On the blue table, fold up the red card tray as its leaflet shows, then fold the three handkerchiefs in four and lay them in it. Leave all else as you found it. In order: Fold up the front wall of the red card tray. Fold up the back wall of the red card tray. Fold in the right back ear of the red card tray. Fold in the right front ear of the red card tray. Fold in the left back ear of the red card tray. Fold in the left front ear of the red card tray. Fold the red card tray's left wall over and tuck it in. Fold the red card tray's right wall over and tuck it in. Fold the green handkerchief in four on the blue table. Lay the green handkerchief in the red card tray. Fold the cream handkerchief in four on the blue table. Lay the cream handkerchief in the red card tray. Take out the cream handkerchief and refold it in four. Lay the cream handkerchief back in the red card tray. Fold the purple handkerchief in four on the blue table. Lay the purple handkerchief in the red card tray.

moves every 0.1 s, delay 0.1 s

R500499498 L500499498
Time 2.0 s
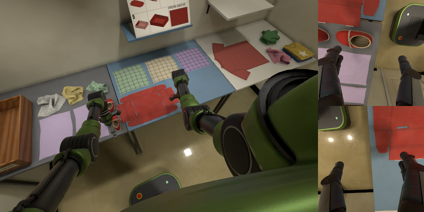C560 R536724383500600500459500591126t500425646i512574647m488574647e539639318 L425724344500600500541500409126t500575645i512426647m488426647e433631283

B502498500
B506492500
R500499500 B512484500
B518476500
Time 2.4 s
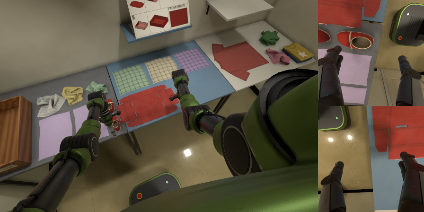C559 R536723385500600500459500591126t500425646i512574647m488574647e540639320 L426724345500600500541500409126t500575645i512426647m488426647e434631286

B523469500
B528463500
B532458500
B536453500
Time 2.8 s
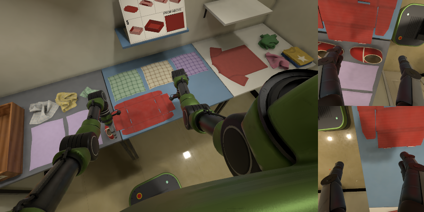C560 R536724384500600500459500591126t500425646i512574647m488574647e538639317 L425724345500600500541500409126t500575645i512426647m488426647e431630282

B538449500
B539447500
B540447500
B541447500
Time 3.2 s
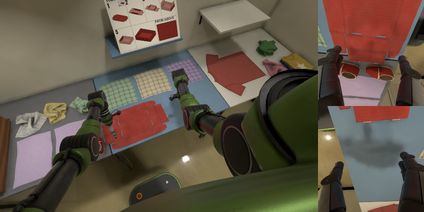C560 R536724384500600500459500591126t500425646i512574647m488574647e539639318 L425724344500600500541500409126t500575645i512426647m488426647e433631284

R500499498 B540447500
B538450500
B535454500
B531458500
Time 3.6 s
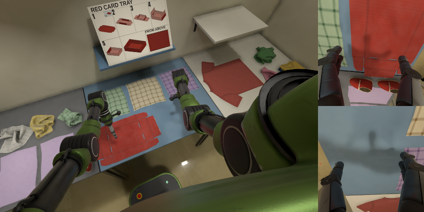C560 R535724383500600500459500591126t500425646i512574647m488574647e537639314 L425724344500600500541500409126t500575645i512426647m488426647e431631280

B527463500
B523470500
B517478500
B511485500
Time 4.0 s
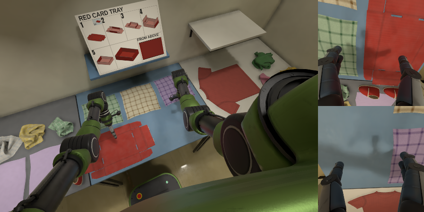C560 R535724383500600500459500591126t500425646i512574647m488574647e537640315 L425724343500600500541500409126t500575645i512426647m488426647e431631280

B505493500
hold
hold
hold
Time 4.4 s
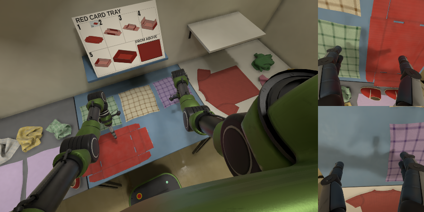C560 R535724383500600500459500591126t500425646i512574647m488574647e538640317 L425724344500600500541500409126t500575645i512426647m488426647e432631282

hold
hold
R498500501501502501500t500505500i500495500m500495500 L501499498500498500500t500494500i500506500m500506500
R495499500503504502500 L501499494500495500500t500488500i500512500m500512500
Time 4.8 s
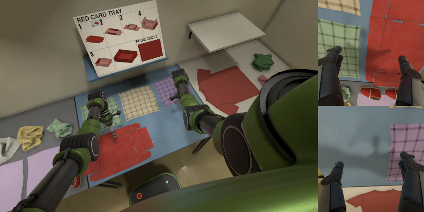C560 R536724383500600500459500591126t500425646i512573647m488573647e539639318 L425724344500600500541500409126t500575645i512426647m488426647e433630284

R491498501505507503500i500496500m500496500 L502499488500491500500t500488500i500512500m500512500
R487498502507510504500t500504500i500496500m500496500 L503499485500488500500t500489500i500511500m500511500
R483498504509513506500t500504500i500496500m500496500 L504500483500485500500t500489500i500511500m500511500
R481498505510515507500t500504500i500496500m500496500 L504500482500483500500t500489500i500511500m500511500
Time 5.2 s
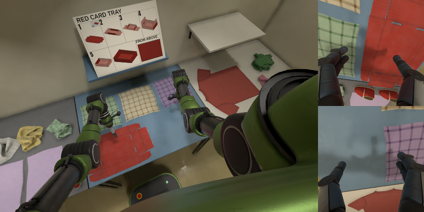C560 R531724385496600508470491595116t500433646i512566647m488566647e539641315 L426724341500600500553500415099t500559646i512443647m488443647e433636277

R480499504511516507500t500504500i500496500m500496500 L505500481500481500500t500489500i500511500m500511500
R478498501510517507500t500504500i500496500m500496500 L506500481500481500500t500489500i500511500m500511500
R476498496506518505500t500504500 L506500481501481500500t500494500i500505500m500505500
R474497492502519503500t500504500i500497500m500497500 L505500481501481500500t500499500
